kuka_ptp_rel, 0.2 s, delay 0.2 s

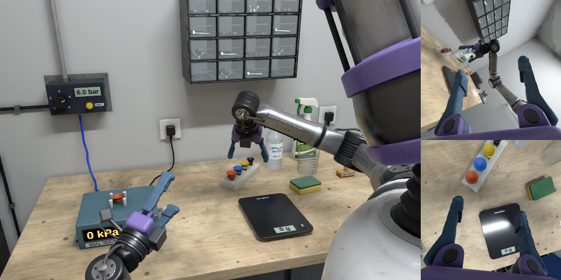R joints 61 64 -43 92 -130 108 83, 514 -550 165, 15 -41 -90, -95 -31 -1, 100. L joints 41 7 -46 86 -49 35 -4, 501 -136 231, 7 -94 34, -20 32 93, 100. Torso joints 274. Camera 74 360 608, 50 -78 -36, -84 -54 -2

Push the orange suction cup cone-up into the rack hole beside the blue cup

R: PTP_REL {A1 -0.15, A2 0.14, A3 0.07, A4 0.33, A5 0.10, A6 0.06, A7 0.19}
L: PTP_REL {A1 -0.02, A2 0.03, A3 0.01, A4 0.06, A5 0.00, A6 -0.01, A7 0.00}
L: GRIP(100.0)
